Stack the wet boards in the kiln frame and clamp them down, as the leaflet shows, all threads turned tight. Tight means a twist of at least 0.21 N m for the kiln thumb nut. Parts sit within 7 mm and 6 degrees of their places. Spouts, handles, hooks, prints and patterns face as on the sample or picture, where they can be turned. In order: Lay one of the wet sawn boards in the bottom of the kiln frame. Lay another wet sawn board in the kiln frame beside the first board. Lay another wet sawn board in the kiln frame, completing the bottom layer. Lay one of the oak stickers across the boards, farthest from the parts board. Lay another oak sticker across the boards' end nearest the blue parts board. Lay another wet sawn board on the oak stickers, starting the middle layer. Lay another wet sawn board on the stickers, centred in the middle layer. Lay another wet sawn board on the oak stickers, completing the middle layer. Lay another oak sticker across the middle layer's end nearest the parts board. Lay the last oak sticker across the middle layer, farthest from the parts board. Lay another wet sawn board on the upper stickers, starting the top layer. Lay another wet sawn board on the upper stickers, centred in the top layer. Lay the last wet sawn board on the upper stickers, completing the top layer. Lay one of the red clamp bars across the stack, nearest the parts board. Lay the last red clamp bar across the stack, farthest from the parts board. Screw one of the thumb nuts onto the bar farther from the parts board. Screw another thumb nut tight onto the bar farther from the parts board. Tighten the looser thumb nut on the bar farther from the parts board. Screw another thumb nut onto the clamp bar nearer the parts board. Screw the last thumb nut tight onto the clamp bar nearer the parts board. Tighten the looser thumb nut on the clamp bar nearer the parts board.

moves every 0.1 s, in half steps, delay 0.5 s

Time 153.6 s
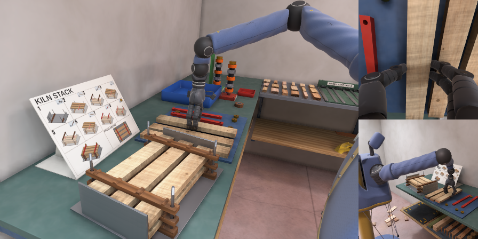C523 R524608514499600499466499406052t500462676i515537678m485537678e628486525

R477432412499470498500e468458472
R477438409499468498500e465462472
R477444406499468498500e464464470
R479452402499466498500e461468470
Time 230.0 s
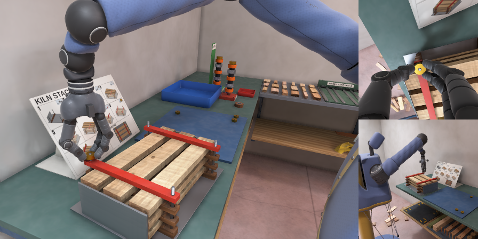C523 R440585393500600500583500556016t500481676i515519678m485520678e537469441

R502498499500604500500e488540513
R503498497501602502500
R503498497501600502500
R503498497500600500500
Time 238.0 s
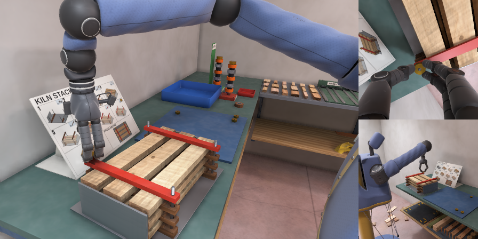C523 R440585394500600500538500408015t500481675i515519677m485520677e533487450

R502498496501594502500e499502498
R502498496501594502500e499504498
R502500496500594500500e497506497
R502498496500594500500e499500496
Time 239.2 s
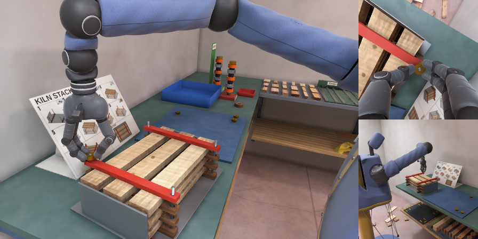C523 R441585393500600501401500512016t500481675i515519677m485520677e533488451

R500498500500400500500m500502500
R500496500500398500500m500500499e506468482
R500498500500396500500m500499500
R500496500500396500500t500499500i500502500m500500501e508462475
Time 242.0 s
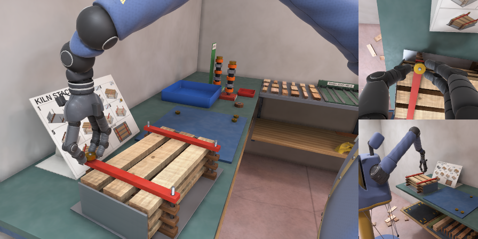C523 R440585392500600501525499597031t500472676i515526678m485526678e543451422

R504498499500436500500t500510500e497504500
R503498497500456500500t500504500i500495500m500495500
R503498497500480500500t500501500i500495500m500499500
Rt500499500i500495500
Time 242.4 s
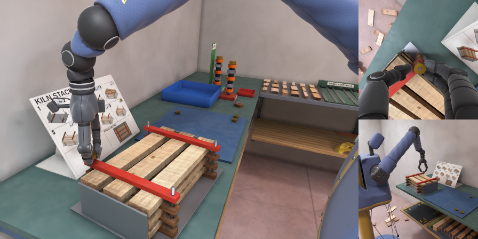C523 R441585393500600501464499593030t500472676i515526678m485526678e543450421

R502498499t500509497i500494498m500493498
Rt500518493i500488495m500487495
R502498496500516500500t500520492i500486494m500485495
R502498496500538500500t500515494i500489496m500489496e486532536
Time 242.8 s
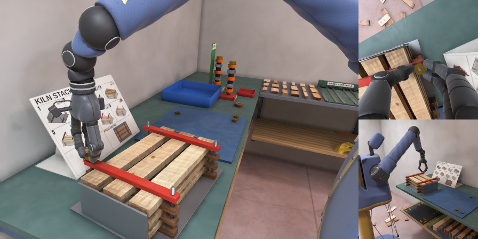C523 R441585393500600501435499576020t500478677i515521678m485522678e543449420

R500498497500566500500m500488496e482546553
R499498498500590500500t500516493i500486495m500486495
R499498498500606500500t500518492i500485494m500484494
R499498498500610500500t500520491i500483493m500483494
R499498498500610500500
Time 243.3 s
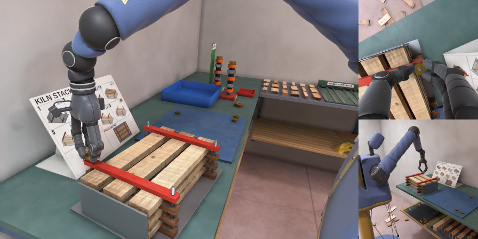C523 R441585392500600501441499581016t500481676i515519678m485521678e542451423

R499498498500608500500
R499498498500602500500
R500498500500594500500
R502498499500590500500e488530513
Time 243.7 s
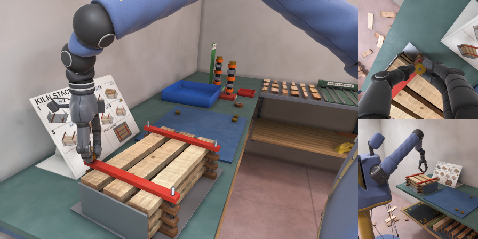C523 R440585392500600500505500600016t500481676i515519678m485520678e539460433

R502498499502598499500
R502498499501604502500
R502498499501606502500
R503498500500604500500e487540516
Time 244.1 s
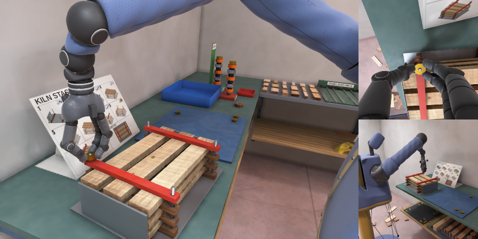C523 R440585393500600500574500568015t500482676i515519678m485520678e537469440

R503498500500604500500
R502498499500602500500
R503498497500602500500
R503498497500600500500
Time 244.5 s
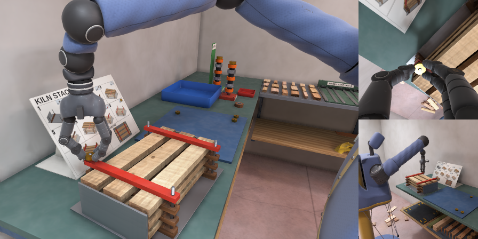C523 R440585393499600501600501500015t500481676i515519678m485520678e535476445

R503498497501600502500e492534509
R505498496501598502500
R505498496500598500500e493524504
R502498496500596500500e496512498
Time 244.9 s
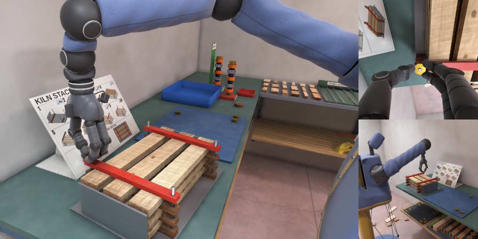C523 R440585394500600500572500431015t500481676i515519678m485520678e533484449

R503498495500596500500e497504497
R503498495500596500500e497504497
R502498496500594500500e497504497
R502498496501594502500e497504497
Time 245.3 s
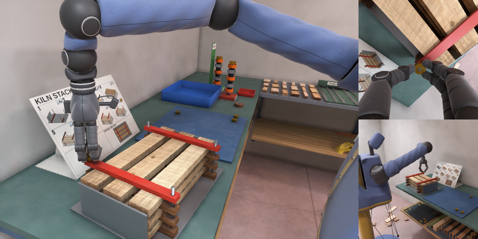C523 R441585394500600501516501401015t500481676i515519677m485520678e533489451

R503498495501594502500e497504497
R500498494500594500500e497504497
R500498494500594500500e496504495
R500498494500590500500e499494493
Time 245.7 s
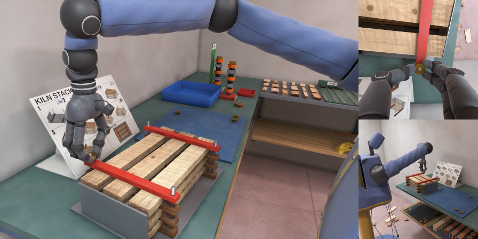C523 R441585394500600500440500420015t500481676i515519677m485520678e532490452

R500498494500574500500e504480489
R502498496500552500500t500521491i500485495e504478489
R500498497501528502500
Rt500517493i500488496m500487495
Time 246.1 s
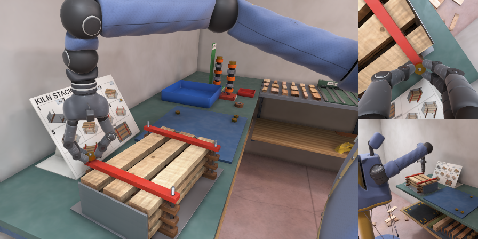C523 R441585393500600500402500478015t500481676i515519677m485519678e532490452

Rt500516494i500489496m500488496
hold
Rt500509497i500494498m500493498
Rt500502500i500499500m500499500
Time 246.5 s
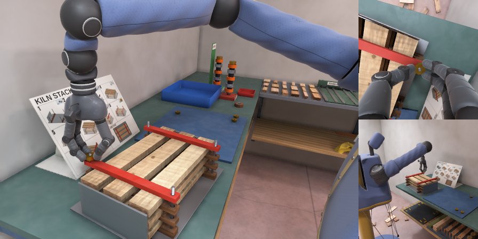C523 R441586393500600501403500526015t500481676i515519678m485520678e533486450

Rt500499500i500501500m500501500
Rt500498500i500502500m500502500
Rt500497499i500504499m500503499
Rt500494500i500506500m500507500
Rt500492500i500508500m500508500
Rt500494500i500505500m500505500
Rt500497500i500502500m500501500
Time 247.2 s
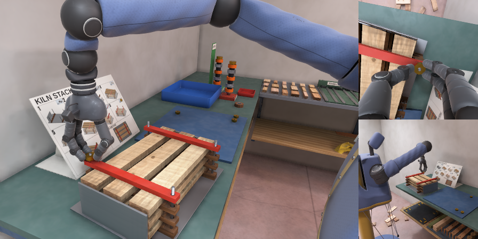C523 R441585393500600501404500527019t500479677i515520678m485521678e533486450

hold
hold
hold
R502494499e503488495
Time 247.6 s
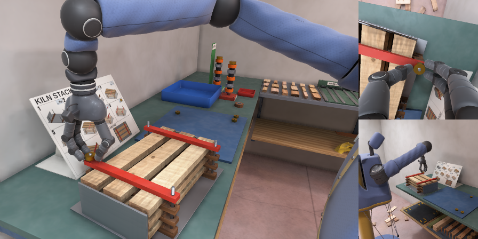C523 R441586393500600501404500527032t500473677i515527678m485528678e533486450

R503488497e505478490
R506474500500498500500e508466488
R507466505e516452488
R517460517500492500500e529434494
R532464531500486500500e541428507
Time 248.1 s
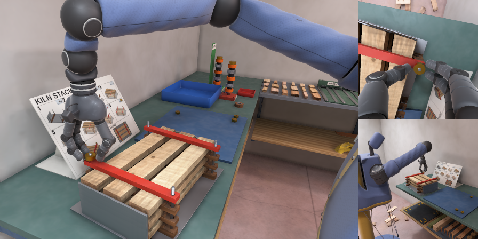C523 R441585393500600501404500527034t500471676i515528678m485528678e533485450

R549476550500480500500e548446538
R560490567499474498500e553468565
R569502578499470498500e557482578
R572506578499468498500e561486580
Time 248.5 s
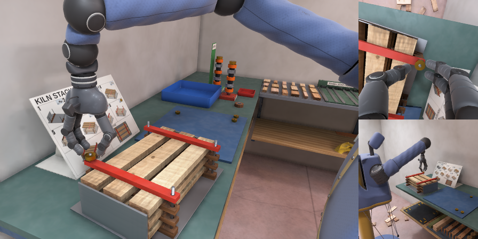C523 R443579395500600501403500524034t500471676i515528678m485528678e538473448

R575510578499466498500e562488576
R574508576499466498500e563488570
R574508576500466500500e565488566
R572508578502468499500e564502571
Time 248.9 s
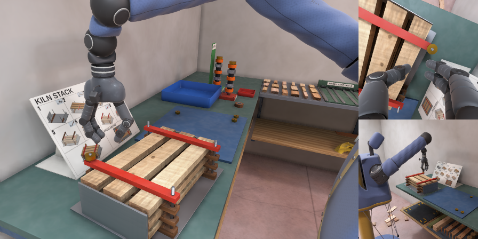C523 R455577408500600501400499506034t500471676i515528678m485528678e549463459

R572508578502468499500
R572510578500468497500
R572508578500466497500
R572508578502466499500e573494551
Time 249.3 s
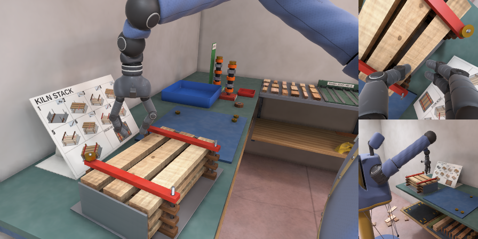C523 R470579426499600500402499481034t500471676i515528678m485528678e564460476

R571508576500468500500e574492547
R572508575500468500500e573496545
R574510576502466499500e575500544
R574512576502466499500e575502541
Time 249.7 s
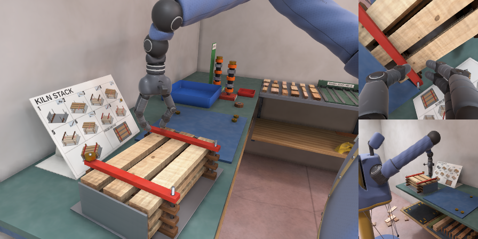C523 R486582444500600500410500457034t500471676i515528678m485528678e580460490

R572512575500466497500e575506538
R572514578500464497500
R574514576502462499500e581536554
R572514575500464500500
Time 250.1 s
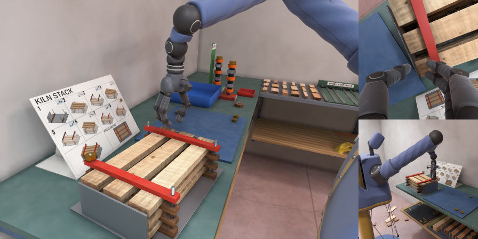C523 R501584461499600500423499436034t500471676i515528678m485528678e597459501

R574516576500464500500
R572514575502464499500e581536539
R572512575502464499500e582548540
R572514575502464499500e583540532
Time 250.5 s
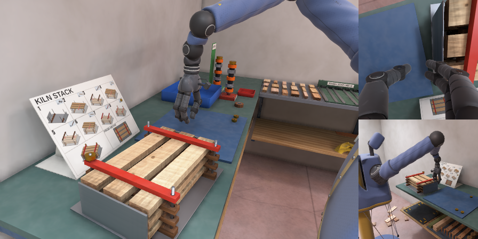C523 R516587478500600500443499418034t500471676i515528678m485528678e614462510

R572516575502464499500e579526522
R571514573502464499500e577520516
R571512576503466500500e577520513
R574514576503468500500e576522511
